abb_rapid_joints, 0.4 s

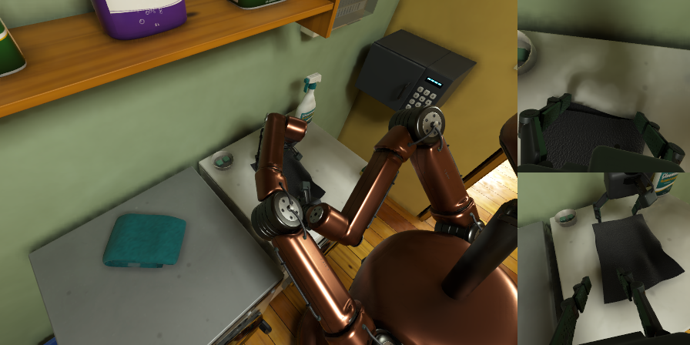R joints 147 31 -94 121 91 -87 126, 573 77 74, 62 -21 -76, -21 -97 10, 59. L joints 126 30 -98 54 -74 67 -142, 809 -80 19, 39 -10 -92, -21 -98 2, 131. Torso joints 156. Camera 330 475 842, 42 -43 -80, -65 -76 7
T_ROB_R: MoveAbsJ [146.6,31.3,-94.5,120.8,91.4,-86.9,126.3], vmax, fine, tool0;
T_ROB_R: g_MoveTo 59.4;
T_ROB_L: MoveAbsJ [125.8,29.8,-98.0,54.3,-73.8,67.1,-141.7], vmax, fine, tool0;
T_ROB_L: g_MoveTo 130.7;
Set_torso [156.0];

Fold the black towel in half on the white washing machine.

T_ROB_R: MoveAbsJ [145.4,32.5,-95.2,123.7,89.4,-85.7,133.7], vmax, fine, tool0;
T_ROB_L: MoveAbsJ [127.1,35.5,-96.9,61.2,-76.4,68.4,-139.0], vmax, fine, tool0;
T_ROB_L: g_MoveTo 107.3;
